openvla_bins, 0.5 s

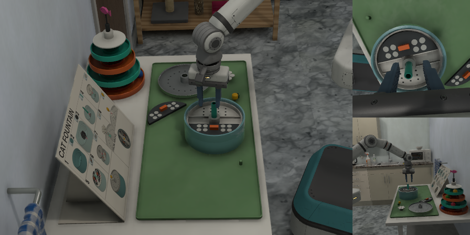R 99 -46 1748, 5 77 63, -97 -11 21, 40. Camera 1241, -5 -77 -64

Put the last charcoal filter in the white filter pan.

100 96 160 78 151 169 92
